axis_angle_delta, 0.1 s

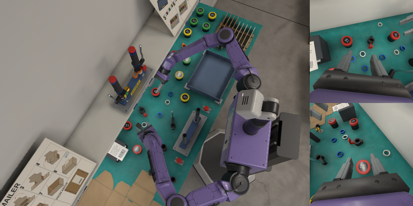R 588 -224 104, 37 67 -64, 87 -49 -1, 53. L 584 47 145, 48 -46 -74, -70 -72 0, 55. Base. Camera 290 348 1556, 17 -31 -94, -97 -24 -10

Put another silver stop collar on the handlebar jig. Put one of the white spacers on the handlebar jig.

right position: 6.4 -0.9 -1.7; rotation: -0.04 -0.04 -1.00 8.5
left position: 0.9 -2.0 -2.8; rotation: -0.28 -0.23 -0.93 11.2
base: 0.0 0.0 0.0
